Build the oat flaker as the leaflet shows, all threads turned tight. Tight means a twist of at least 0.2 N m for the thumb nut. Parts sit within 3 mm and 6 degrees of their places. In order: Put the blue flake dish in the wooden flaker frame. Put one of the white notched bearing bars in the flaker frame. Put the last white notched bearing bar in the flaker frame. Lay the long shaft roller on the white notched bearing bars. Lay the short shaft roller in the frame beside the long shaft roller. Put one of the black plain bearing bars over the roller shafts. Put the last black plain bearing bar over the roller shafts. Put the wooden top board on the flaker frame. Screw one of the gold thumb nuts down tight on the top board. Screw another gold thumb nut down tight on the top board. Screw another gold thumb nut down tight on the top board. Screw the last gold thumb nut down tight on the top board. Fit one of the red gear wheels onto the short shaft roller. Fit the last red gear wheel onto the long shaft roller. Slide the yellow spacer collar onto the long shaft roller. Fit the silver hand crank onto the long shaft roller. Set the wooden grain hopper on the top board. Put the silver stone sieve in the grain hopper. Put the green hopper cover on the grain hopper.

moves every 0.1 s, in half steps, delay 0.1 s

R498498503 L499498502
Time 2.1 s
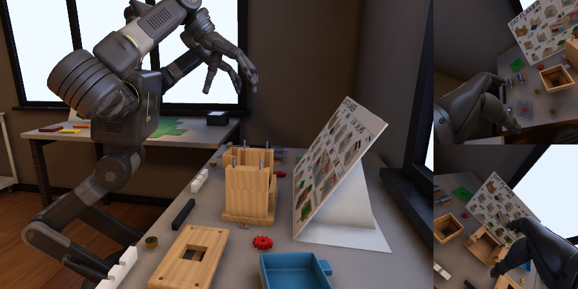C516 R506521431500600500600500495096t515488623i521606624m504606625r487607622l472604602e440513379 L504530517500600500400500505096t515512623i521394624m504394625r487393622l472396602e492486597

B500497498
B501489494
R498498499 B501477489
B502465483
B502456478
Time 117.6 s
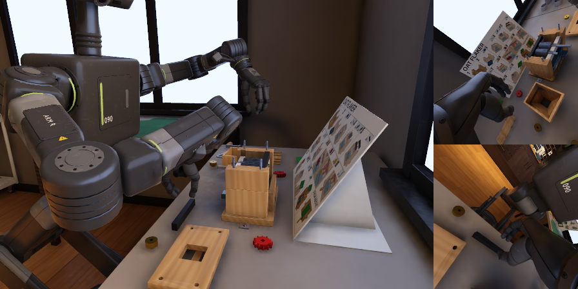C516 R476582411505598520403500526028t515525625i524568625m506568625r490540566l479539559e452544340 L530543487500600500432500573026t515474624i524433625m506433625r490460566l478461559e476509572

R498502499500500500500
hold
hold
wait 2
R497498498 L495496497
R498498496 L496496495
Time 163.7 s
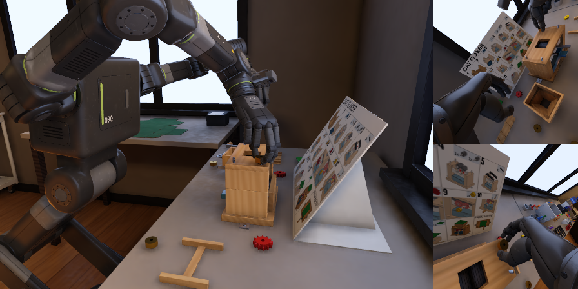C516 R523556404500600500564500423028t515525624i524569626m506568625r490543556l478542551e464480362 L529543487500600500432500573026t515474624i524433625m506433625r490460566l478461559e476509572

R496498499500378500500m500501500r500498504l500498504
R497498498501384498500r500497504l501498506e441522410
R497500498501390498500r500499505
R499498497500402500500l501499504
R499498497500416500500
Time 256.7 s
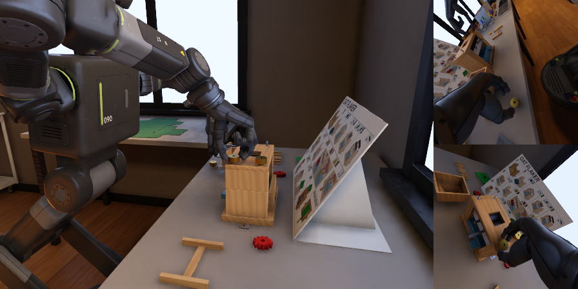C516 R508557408500600500593500537029t515525624i524569625m506568625r490540566l478539560e443486335 L494584502500600500491500600036t515479624i524427625m507427625r490460566l478461559e447520585

hold
hold
hold
R499500497t500506500i500495500m500496501
R498500496500502500500
Rt500506500i500495500m500495500
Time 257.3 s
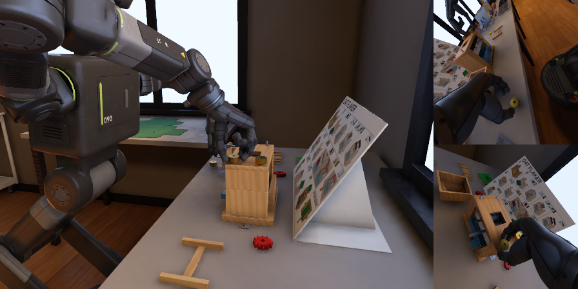C516 R508557408500600500593500538024t515528625i524565626m506566626r490540566l478539560e443486335 L494584502500600500491500600036t515479624i524427625m507427625r490460566l478461559e447520585

R499498497500504500500t500500499i500494500m500494500
R499498497500518500500i500499500m500494500
R499498497500534500500t500508498i499496499m500497499r500500499
R498500499500544500500t502522494i498491497m500494496r500500497l501500498
R498498499500546500500t503530490i498486495m499489494e522482528
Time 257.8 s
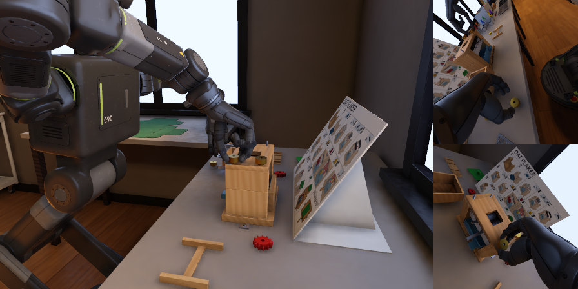C516 R507558408500600500598500518019t514529624i524564626m506563626r490540565l479539559e445485337 L494584502500600500491500600036t515479624i524427625m507427625r490460566l478461559e447520585

R498498499500546500500t504525491i498488496m499490495r500500497l501500497
R501498498500542500500t507526490i498487495m499488494r500500497
R501498498500528500500t509529489i497486495m500486494r500500497l501500497
Rt511530488i497486495m500485493r500500497
Rt512530487r500500497l500500498
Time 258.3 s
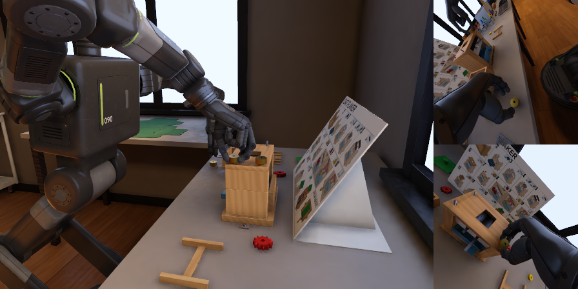C516 R507558408500600500599500490017t509531624i525562625m507563625r490540561l479540555e449482343 L494584502500600500491500600036t515479624i524427625m507427625r490460566l478461559e447520585

Rt513531487l500500498
Ri497486495r500501497l500500498
R501498498500510500500
R501498498500526500500t514530487l500501498
R501498498500538500500e523484533
R499498497500542500500t517531487r499501499
